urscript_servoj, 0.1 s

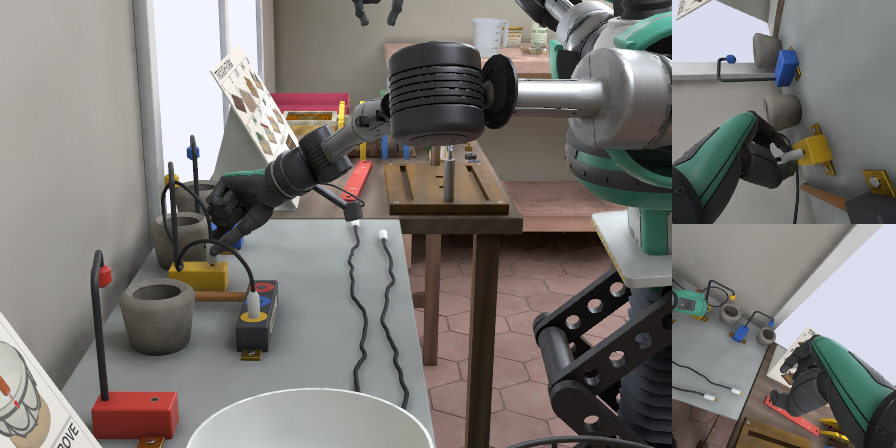R joints 141 74 -91 119 -86 94 -135, 414 -268 1217, 0 0 -100, 100 0 0, 15, tips 15 26 125, 15 69 126, 7 43 74, -10 40 66, -21 39 60. L joints 104 26 -116 96 29 -44 30, 630 30 919, 65 35 -68, -47 88 0, 5, tips 16 -33 124, 16 -61 126, 6 -45 63, -11 -43 56, -22 -41 51. Torso joints 248. Base. Camera 321 1241 1343, 10 -95 -30, -99 -11 -1
servoj([2.4643, 1.2905, -1.5967, 2.0771, -1.4924, 1.6383, -2.3581]) # right
rq_move(215) # right
set_thumb([0.015, 0.026, 0.125]) # right
set_index([0.015, 0.069, 0.126]) # right
set_middle([0.007, 0.043, 0.074]) # right
set_ring([-0.010, 0.040, 0.066]) # right
set_little([-0.021, 0.039, 0.060]) # right
servoj([1.8228, 0.4597, -2.0230, 1.6726, 0.5040, -0.7746, 0.5177]) # left
rq_move(241) # left
set_thumb([0.016, -0.033, 0.124]) # left
set_index([0.016, -0.061, 0.126]) # left
set_middle([0.006, -0.045, 0.063]) # left
set_ring([-0.011, -0.043, 0.056]) # left
set_little([-0.022, -0.041, 0.051]) # left
set_torso([0.248])
set_base([0.000, 0.000, 0.0000])

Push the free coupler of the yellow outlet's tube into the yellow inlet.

set_index([0.015, 0.068, 0.126]) # right
set_ring([-0.010, 0.041, 0.065]) # right
set_little([-0.022, 0.039, 0.060]) # right
servoj([1.9011, 0.4617, -2.0440, 1.6036, 0.8506, -0.6381, 0.3646]) # left
rq_move(230) # left
set_thumb([0.015, -0.029, 0.124]) # left
set_index([0.015, -0.065, 0.125]) # left
set_middle([0.006, -0.045, 0.065]) # left
set_ring([-0.011, -0.042, 0.057]) # left
set_little([-0.022, -0.040, 0.052]) # left
set_base([0.000, 0.000, -0.0003])
